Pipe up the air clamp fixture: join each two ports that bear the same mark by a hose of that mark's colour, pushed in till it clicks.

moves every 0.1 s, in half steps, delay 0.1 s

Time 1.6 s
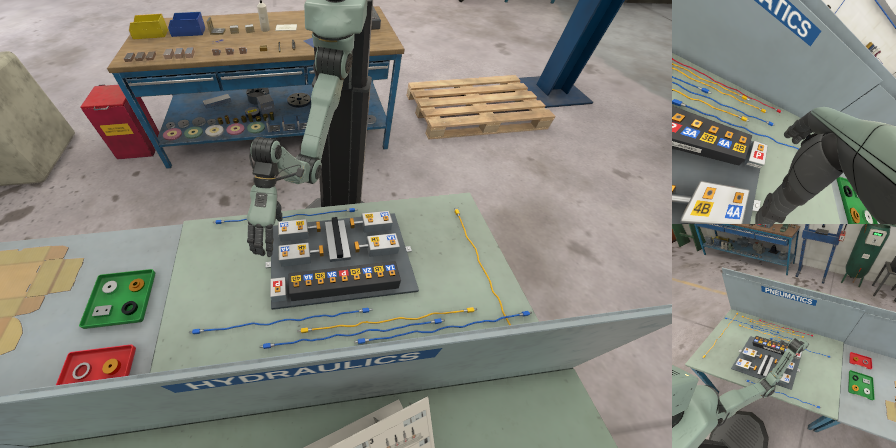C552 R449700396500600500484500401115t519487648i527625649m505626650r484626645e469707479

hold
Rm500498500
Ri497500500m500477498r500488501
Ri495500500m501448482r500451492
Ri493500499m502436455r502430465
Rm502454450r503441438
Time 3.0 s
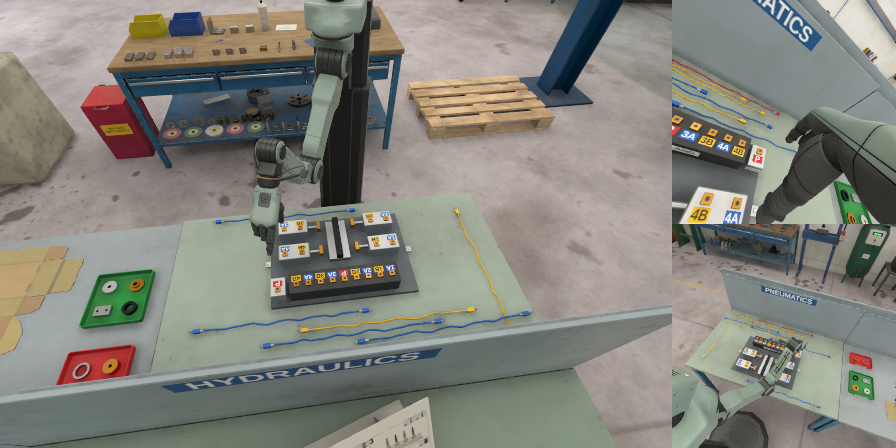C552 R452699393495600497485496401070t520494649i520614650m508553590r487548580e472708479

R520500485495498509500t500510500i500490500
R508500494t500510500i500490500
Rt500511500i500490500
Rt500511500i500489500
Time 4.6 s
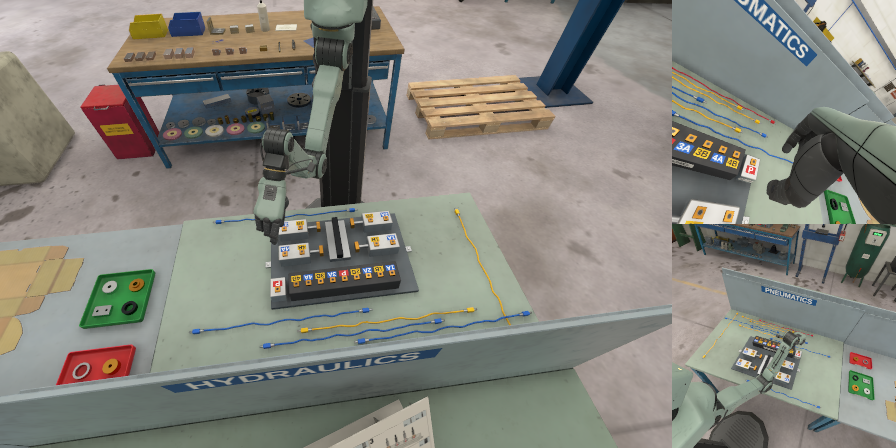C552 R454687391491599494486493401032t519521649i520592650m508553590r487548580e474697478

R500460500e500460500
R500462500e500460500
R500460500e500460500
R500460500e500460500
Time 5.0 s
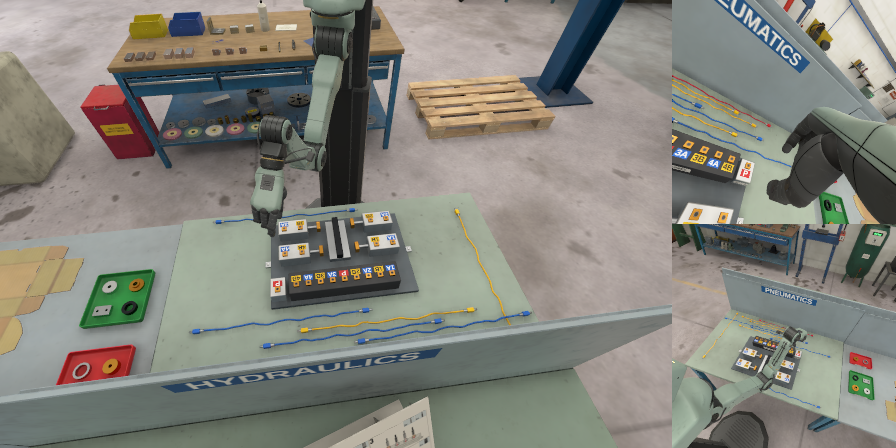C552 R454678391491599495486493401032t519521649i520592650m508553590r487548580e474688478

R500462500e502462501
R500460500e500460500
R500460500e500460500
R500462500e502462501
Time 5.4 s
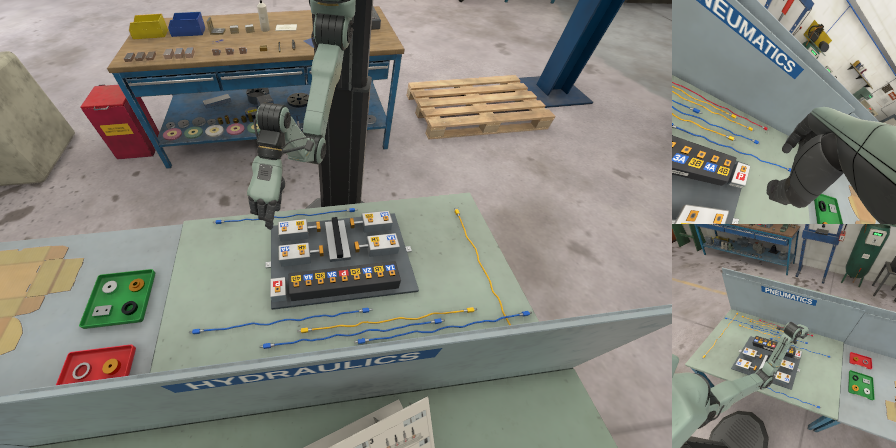C552 R454669391491599495486493401032t519521649i520592650m508553590r487548580e474679478

R500462500e502462501
R500466500e502464504
R500478500e502472507
hold
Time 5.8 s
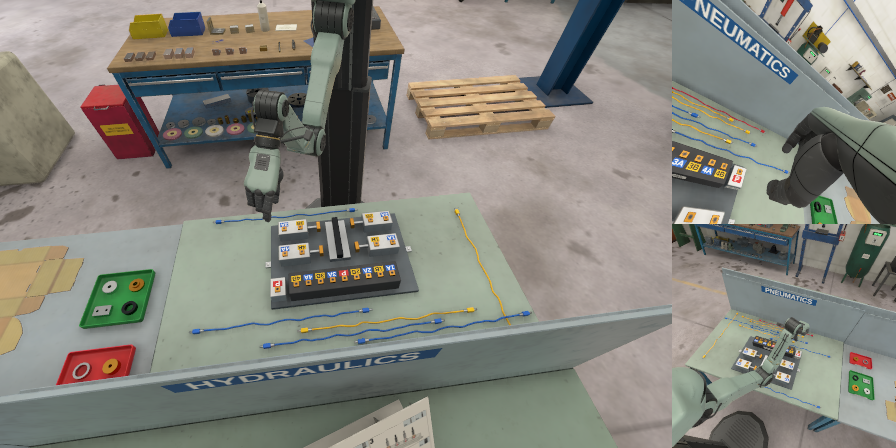C552 R454662391491599495486493401032t519521649i520592650m508553590r487548580e474671478

hold
hold
hold
hold
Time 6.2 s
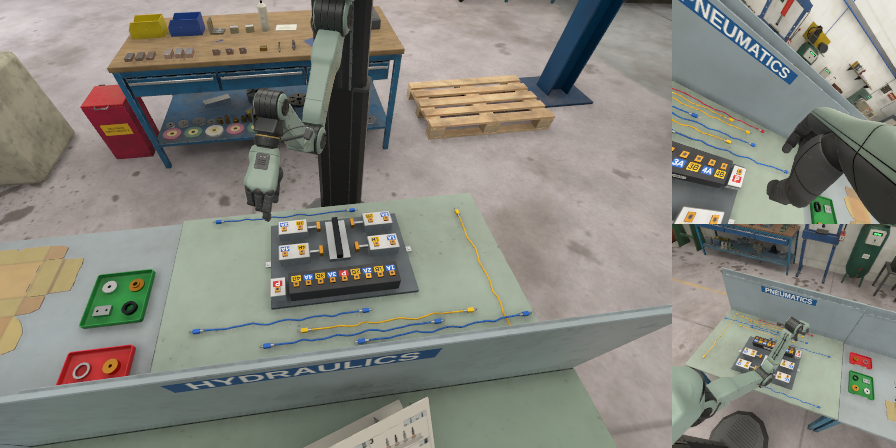C552 R454662391491599495486493401032t519521649i520592650m508553590r487548580e474671479

hold
B506500502
B518500506
B530500510
B539500514
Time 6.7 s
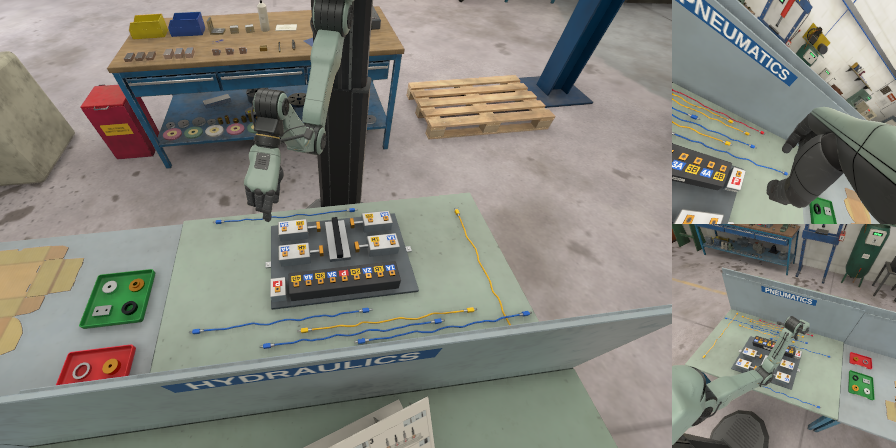C552 R455661386491599494487493401032t519521649i520592650m508553590r487548580e475671471

B547501517
B552501518
B554501517
B553501517
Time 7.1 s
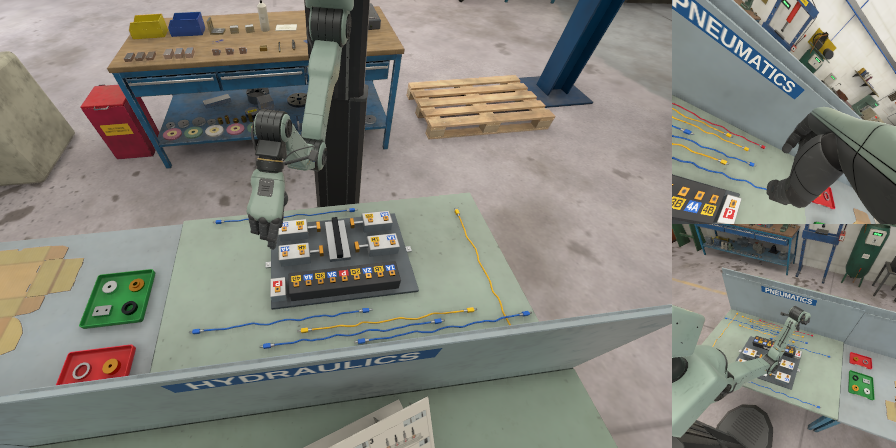C552 R462662362491599494492493401032t519521649i520592650m508553590r487548580e477671448

B549501516
B542501513
B532500510
B522500507
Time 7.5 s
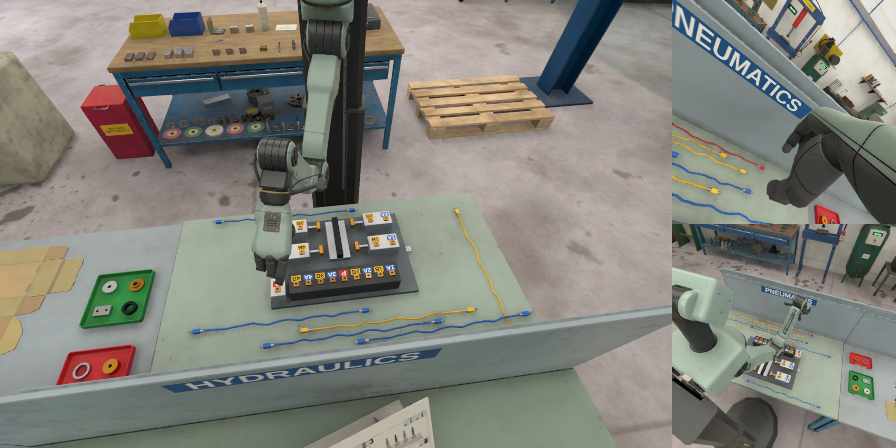C552 R469662339492599494497494400032t519521649i520592650m508553590r487548580e479671428

B510500504
hold
R501496506
hold
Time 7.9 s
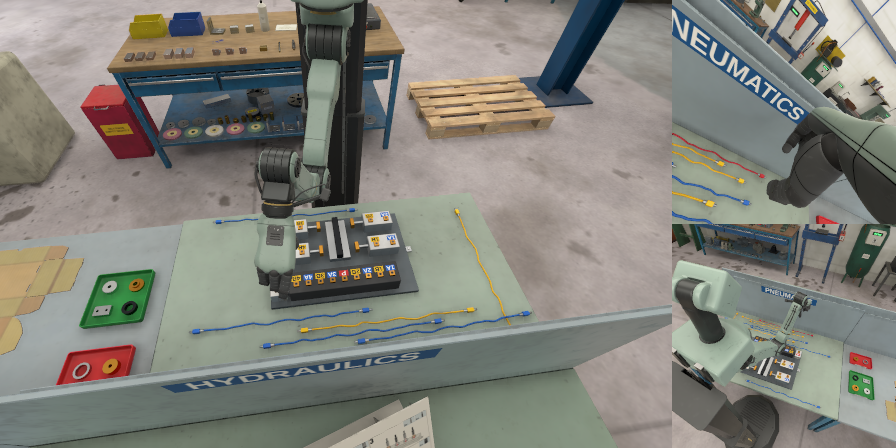C552 R470662336492599494498494400032t519521649i520592650m508553590r487548580e480671426

hold
hold
hold
hold
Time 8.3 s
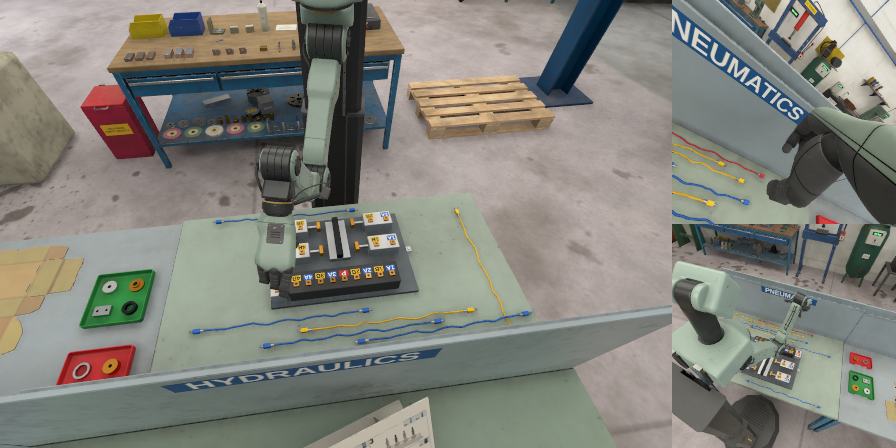C552 R470662336492599494498493400032t519521649i520592650m508553590r487548580e480671426

R516512503502498504500
R533532501502498510500
R550550500503498515500
R565562500505496519500
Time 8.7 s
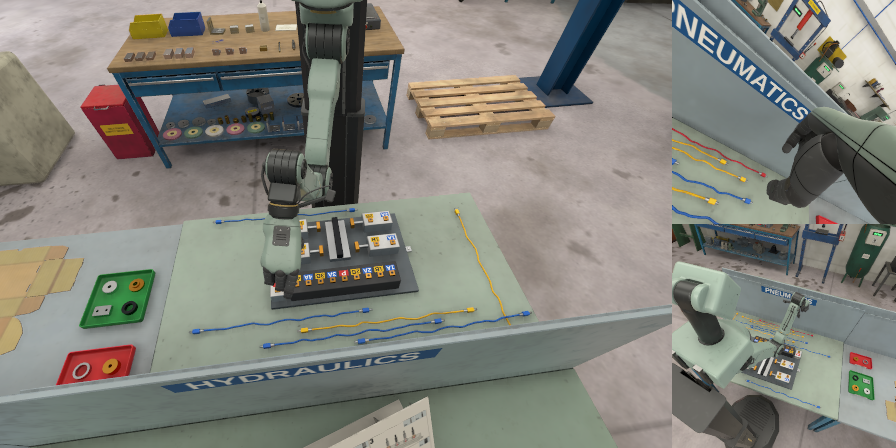C552 R473665336489599494499494400032t519521649i520592650m508553590r487548580e483673427

R575574500504494524500
R580580504502494525500
R581582505501494524500
R581582503501494524500
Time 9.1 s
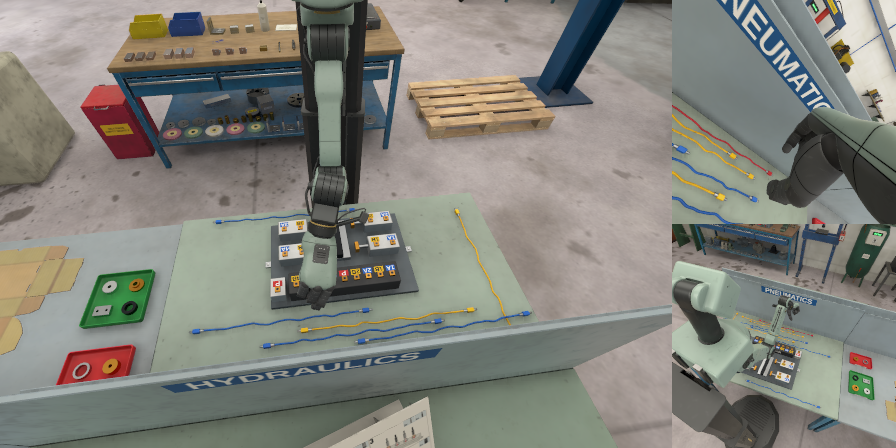C552 R491683337470595497504498400032t519521649i520592650m508553590r487548580e498681437

R581584503501492524500
R581584503498492524500
R577588502495494525500
R569592498495494525500
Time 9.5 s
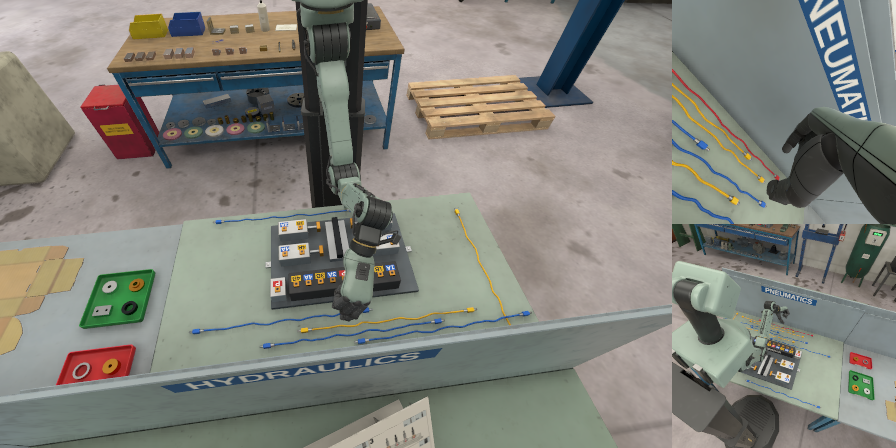C552 R508702337452588494509499400032t519521649i520592650m508553590r487548580e508686446

R552600491495492522500
R534604484493492520500
R524600484494494516500
R517588486495496512500
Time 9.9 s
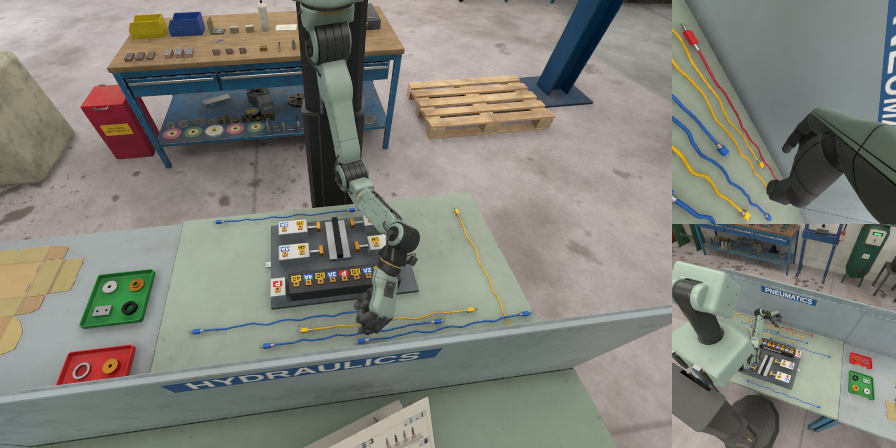C552 R518723334438578489514497401032t519521649i520592650m508553590r487548580e513686449

R511564491496498507500
R505542494
R501520496
R498506499
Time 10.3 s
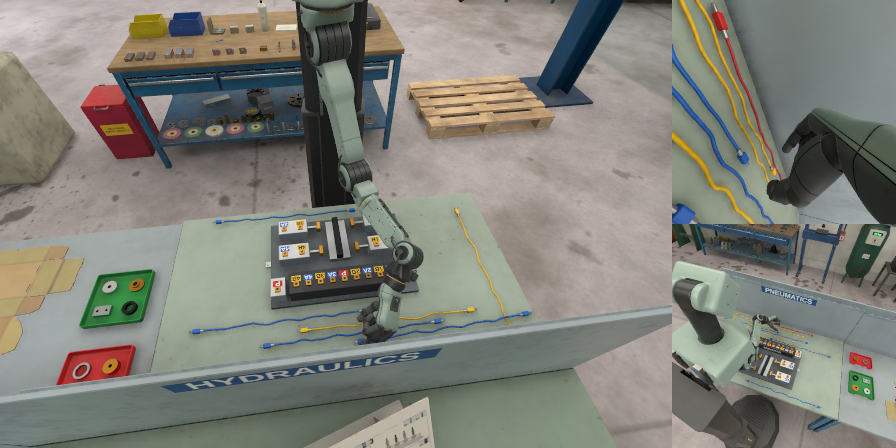C552 R521736332434574487516497401032t519521649i520592650m508553590r487548580e514685447

hold
hold
R504528495500498500500t500504500i500497500
R509556492t500508500i500493500
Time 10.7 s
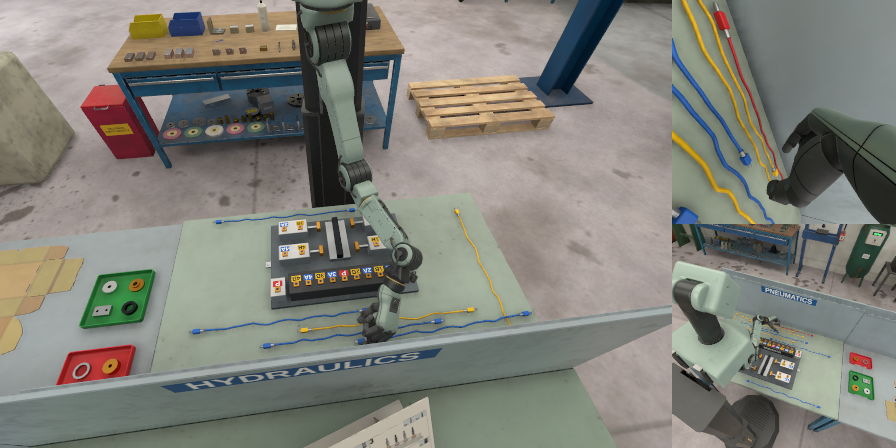C552 R520737332435574487516496401032t519521649i520592650m508553590r487548580e514685447

R511562491498498499500t500511500i500490500
R511554491500498497500t500511500i501489500
R505544497t500510500i501489500
R502532501t500510500i501489500
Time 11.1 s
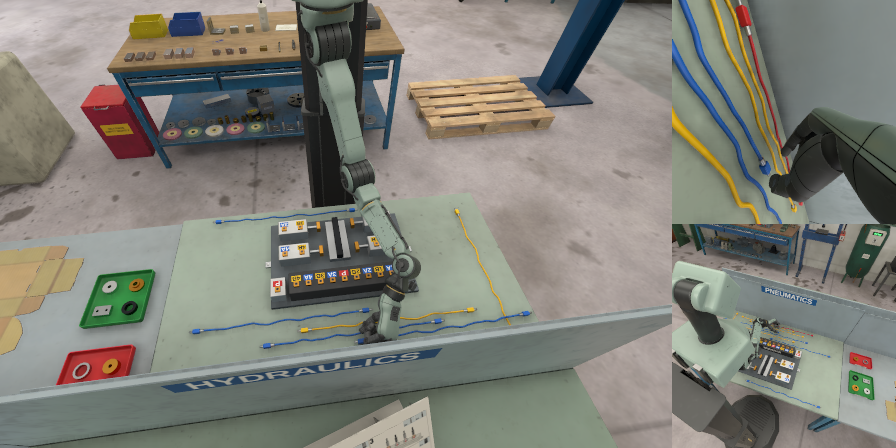C552 R523750330435575486517497402015t519533649i520581650m508553590r487548580e517681442

R499522504t500504500i500494500
R498512506t501511497i502488497m500500498r500500498
R498506506t503527490i505473489m500499496r500500496
Rt506539481i508462480
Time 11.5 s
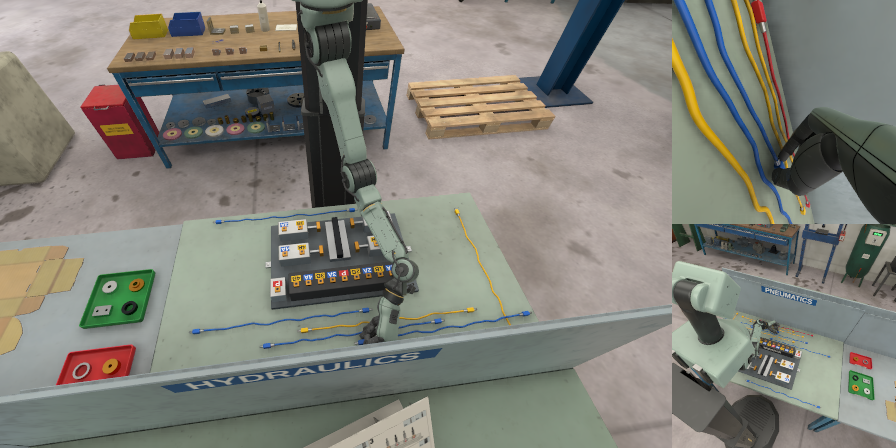C552 R522754331435575486517496402001t519542648i521571649m508553589r487548579e517681442

Rt506541479i508460477m500500496r500500496
Rt507541478i509458475m500500496r500500497
Ri509458475m500500496r500500497
Ri509459476m500500496r500500497
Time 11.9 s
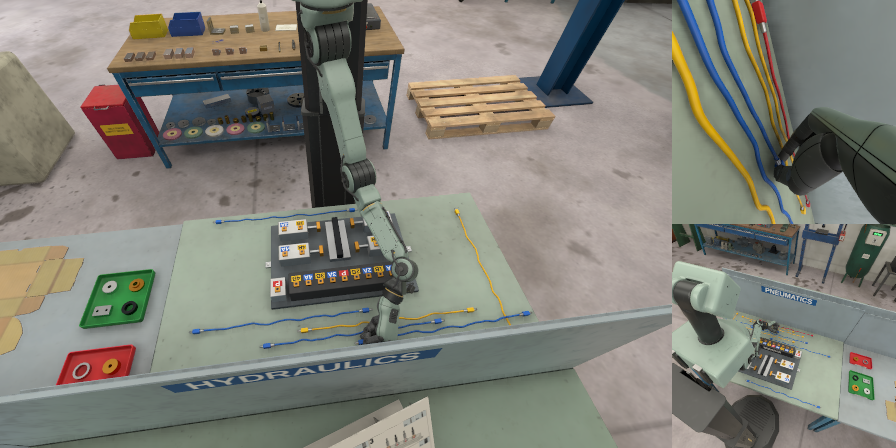C552 R522754331435575486517496402000t518545647i522570649m508552583r487549574e517682443

Rt507537481i508460478m500500496r500501497
Rt507535483i508462480m500500496r500501497
Rt506533484i507464481m500500497r500501497
Rt506532485i507466482m500501497r500501497
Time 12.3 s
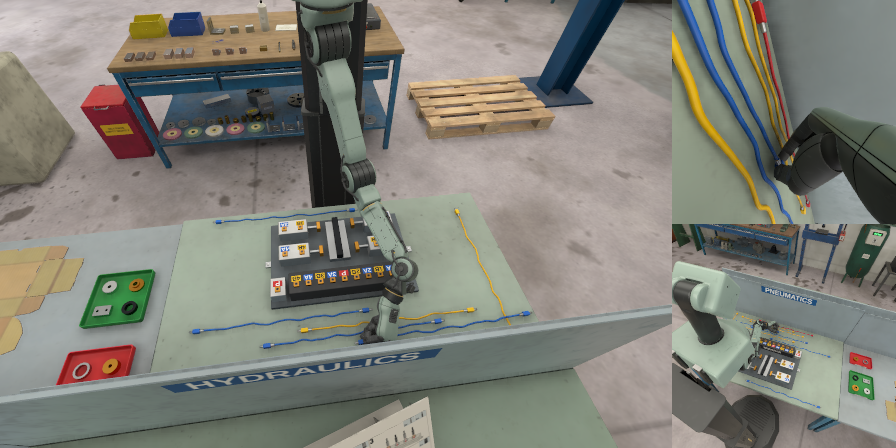C552 R522754331435575485517496402000t518545647i522570649m508552578r487549570e517682443

R500500500t506531486i507466483
R500482500t506532485m500501498r500502499
R501456498500502500500t506529487i507467484m500501499r499502499
R507426501500504503500t505523491i505474489m500501498r499502499
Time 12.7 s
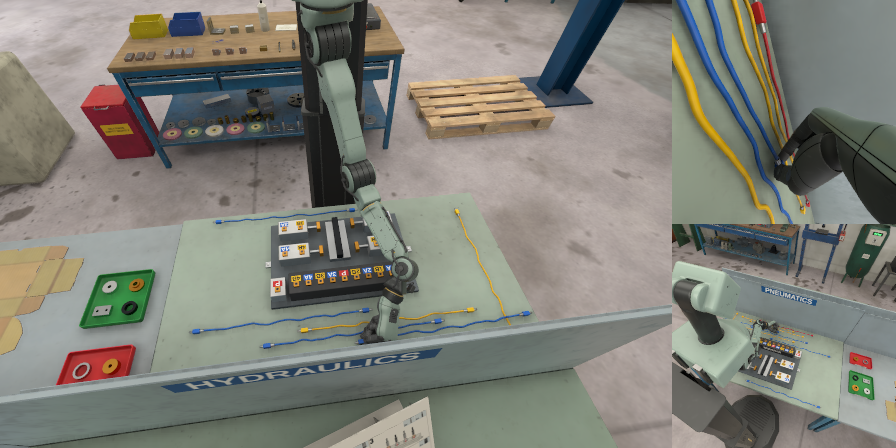C552 R522753331435575486517496402000t518545647i521570649m508553576r487551568e516682443

R512406505501506506500t504516495i503481493r500501498
R518394507499510507500t504514495i503482493r500500499
R524388509499512510500t504519493i504479491
R531386513501512511500t504523491i504476490m500500501r500499501
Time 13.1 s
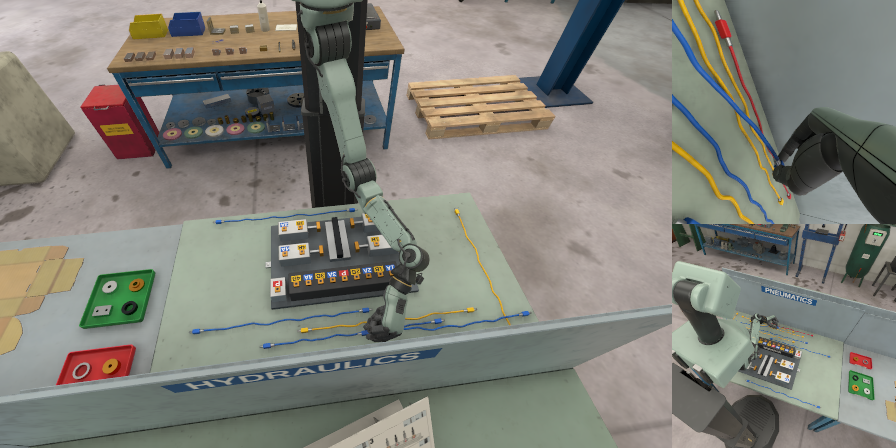C552 R526730332432572489512496401000t519543648i522570649m508554574r486552566e519682445

R534388518502514510500t504527489i505472488
R542392525501514508500t505531486i506469485
R547396531501514508500t506534484i507466482
R550398537502514510500
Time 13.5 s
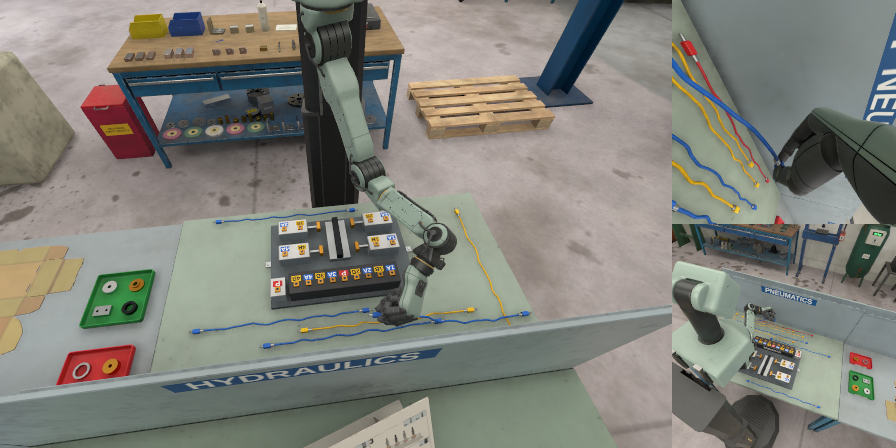C552 R533706337427568495503497400000t519543647i522569649m508554575r486552567e527677442

R553398536502514507500
R550398537501514506500
R549398538499512507500
R549398541494508508500
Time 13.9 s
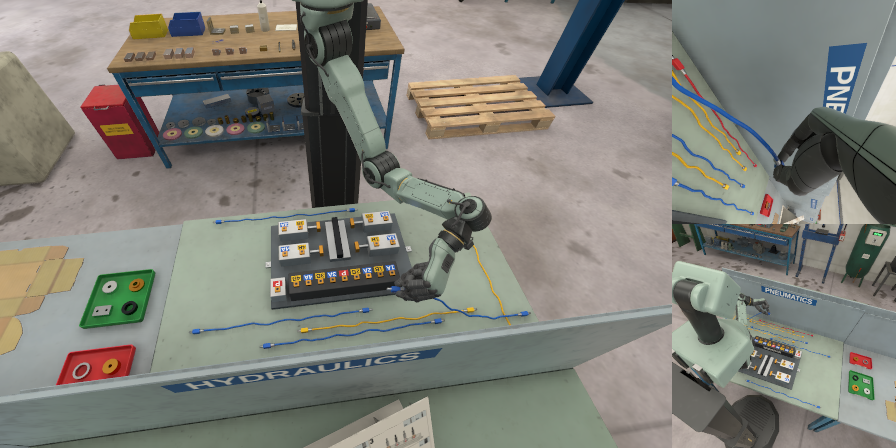C552 R543686345424565502495497400000t519544647i522569649m508554575r486552567e535671440

R551398542489502507500
R551398545488498508500
R548400545486496507500
R547402544484496507500
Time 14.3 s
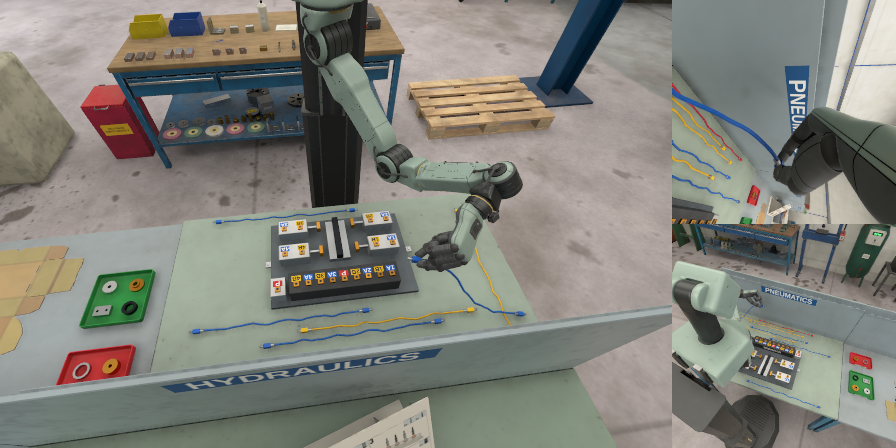C552 R555661356421561497494488401000t519544647i522569649m508554575r486552567e547665442

R545402546484498507500
R547402547485498506500
R547402547485498506500
R544404550486498507500
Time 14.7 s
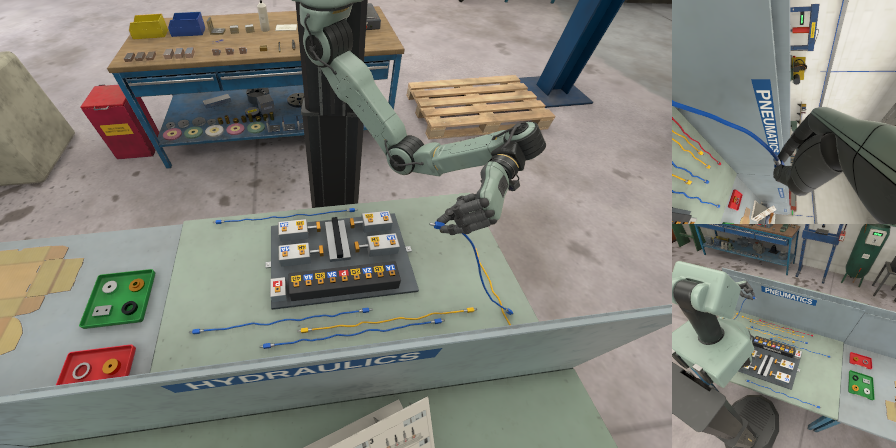C552 R566639365419557487498475403000t519544647i522569649m508554575r486552567e557659447

R535414552488498505500
R509460552496488499500
R485510550504478493500
R472538547506476487500
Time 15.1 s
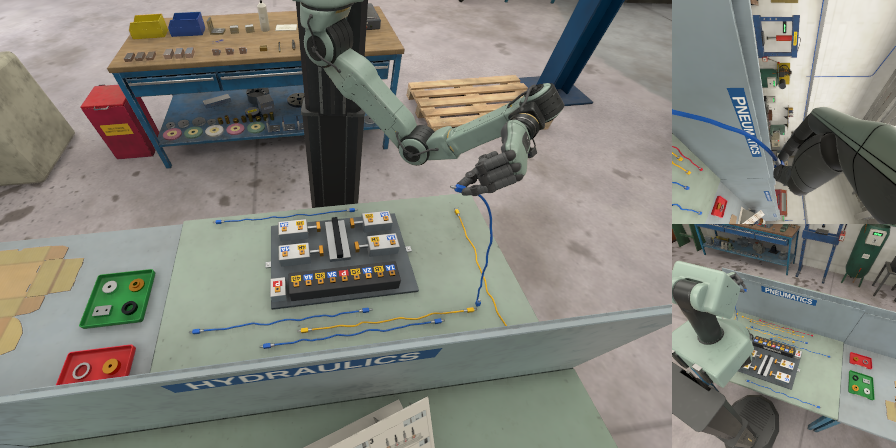C552 R571626377420555478505470405000t519544647i522569649m508554575r486552567e560661453

R472560539503476471500
R476578532502474460500
R478584529503474456500
R477582528506476455500t508533484
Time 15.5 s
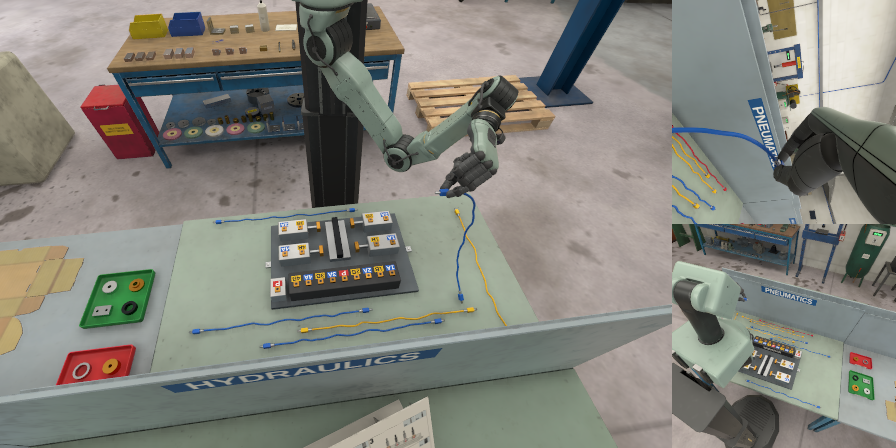C552 R566641384441573464517468407000t519544647i522569649m508554575r486552567e546677461

R475580526510478454500
R475578526514478455500
R476574522519480459500
R478572520524480462500
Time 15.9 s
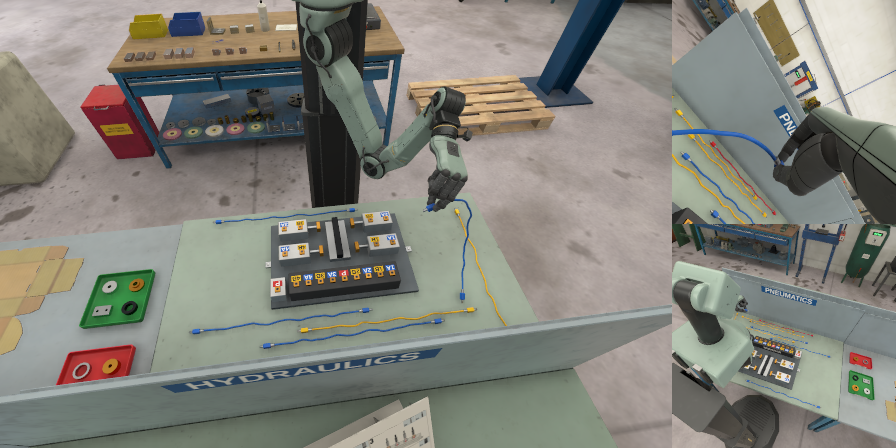C552 R563659390476590464523469408000t519544647i522569649m508554575r486552567e527690467

R481570520527482465500
R482566519527484468500
R483566517528484469500
R483568517530482470500
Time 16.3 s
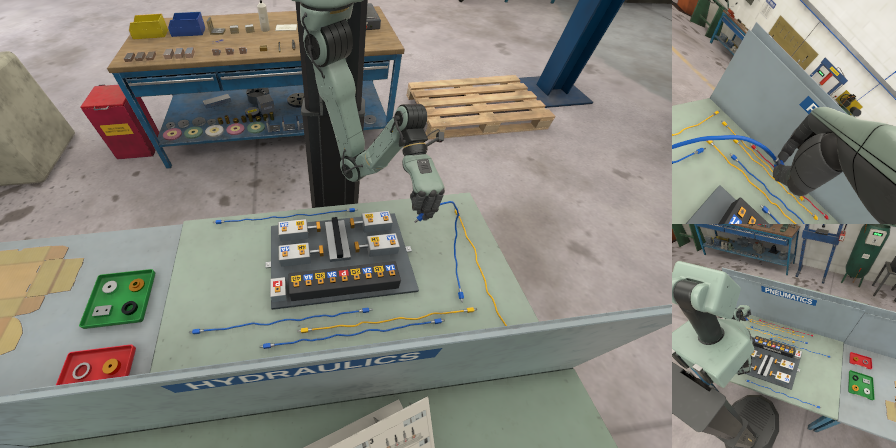C552 R560675396505598481529481406000t519544647i522569649m508554575r486552567e511696472

R482572519529482472500
R481576520530482473500
R481580520532482472500
R481582520530480467500
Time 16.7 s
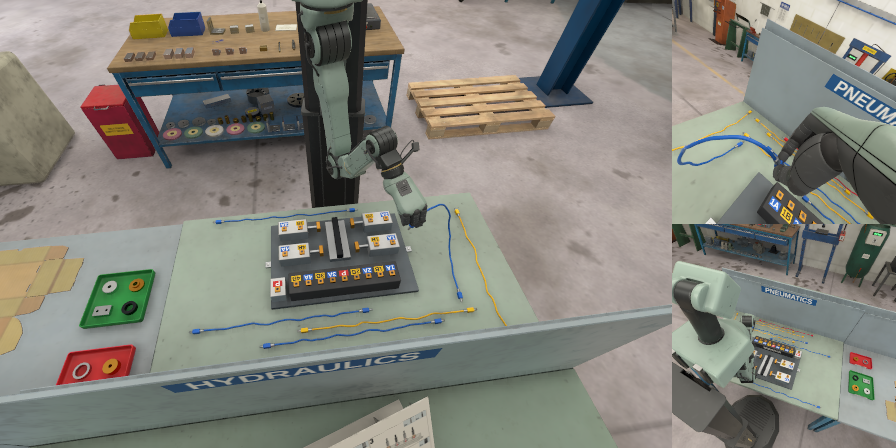C552 R557692401526596506540495408000t519544647i522569649m508554575r486552567e498699481

R481586523527480465500
R478590529526480462500
R475592534526480459500
R474586538524484462500
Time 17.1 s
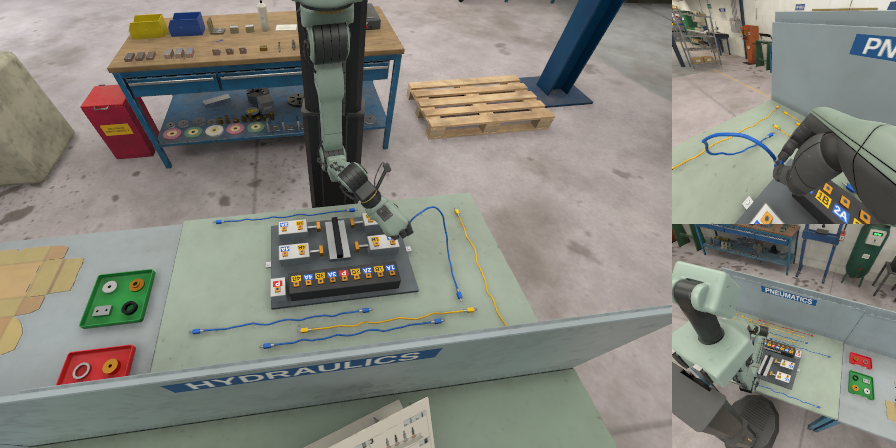C552 R553708407545584528552501414000t519544647i522569649m508554575r486552567e493700490

R473576542521486468500
R480564533514490480500
R491550514505496491500
R499530504
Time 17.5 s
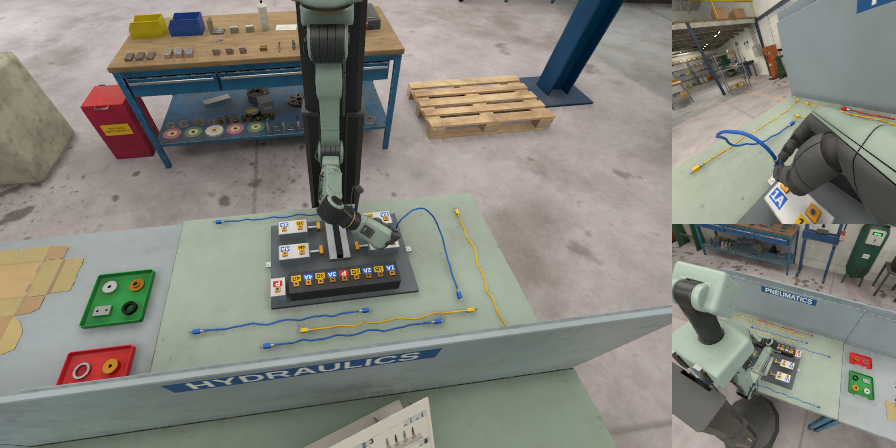C552 R548726416560566546561500421000t519544647i522569649m508554575r486552567e492701497

R500510500
Rt507532486
Rt506526490i505473487r500501500
Rt505519493i503479491m500500498r500501499
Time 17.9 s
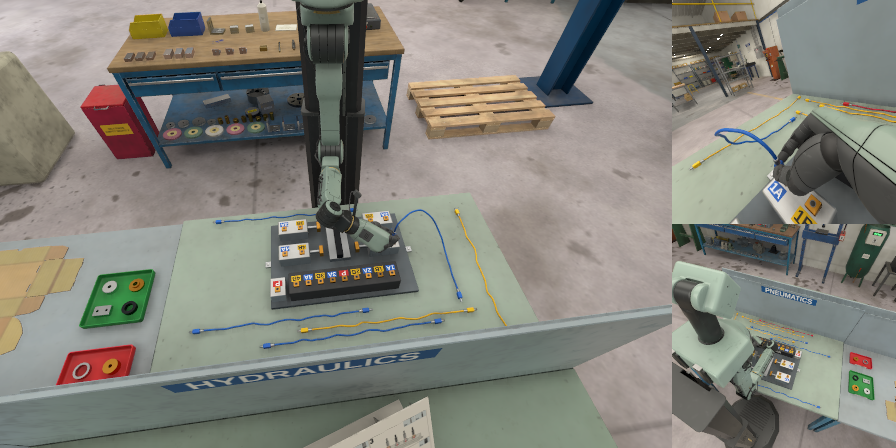C552 R548728416560565546561500421000t519543647i522569649m508554575r486552567e492701497

Rt504513496i502486495m500500499
Rt504514496
Rm500500501
R500500500
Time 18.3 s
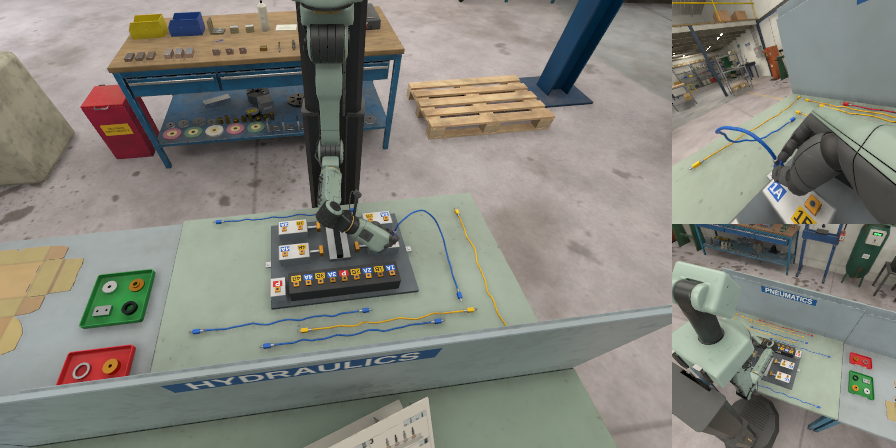C552 R548728416560565546561500421001t521542648i522569649m508554574r486553566e492701497

R501506498504500501500
R504516495510500503500m500500501r500499501
R503518497507500504500
R501514498
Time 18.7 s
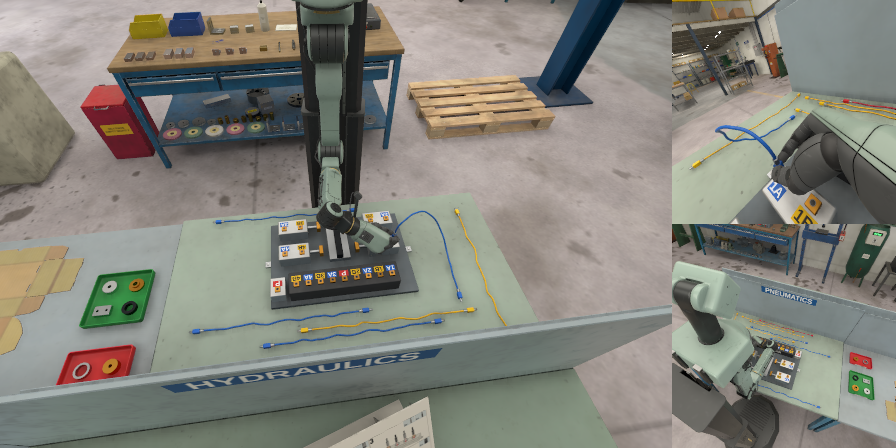C552 R549731416559564549561504421001t521542648i522569649m508554575r486552567e492701495

R499514502
R499516504
R499516504t501518494i503483494
Rt500522492i504479491
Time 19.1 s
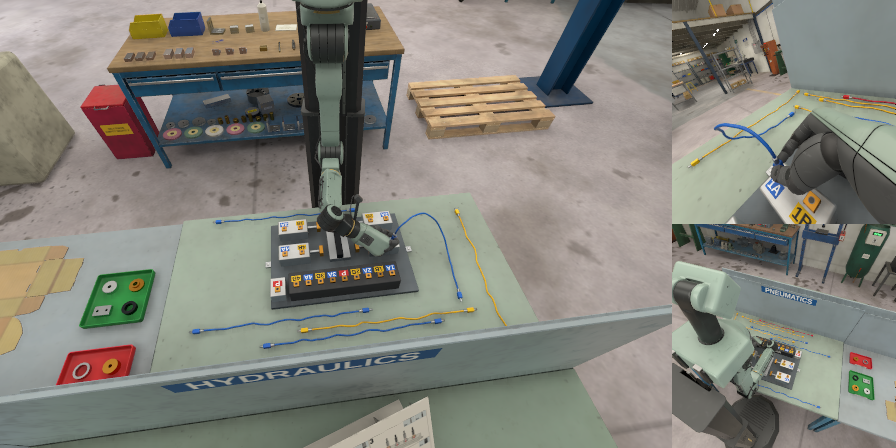C552 R548733416559564549561504421001t523542648i522569649m508554575r486552567e492701496

Rt500525490i505475489
R500506503t501529487i505471486
Rt503533485i507468484
Rt503534484i507466482
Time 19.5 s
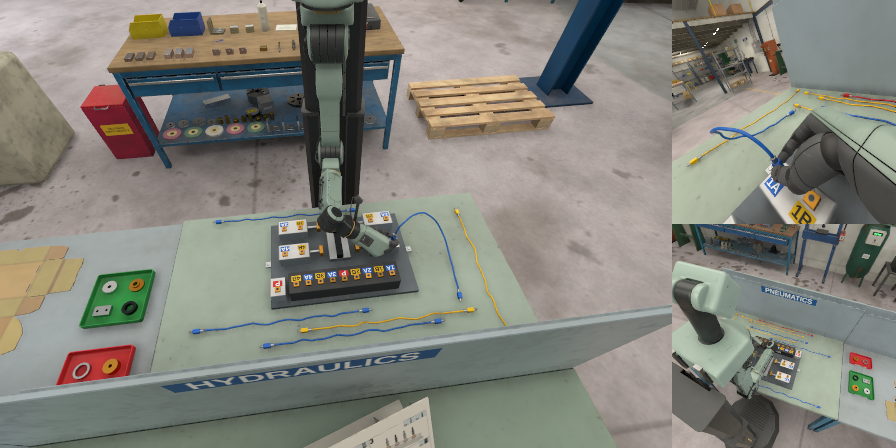C552 R549734416559564549561504421000t522543648i522569649m508554575r486552567e492701496

hold
R497506503
R495514506
R495520509
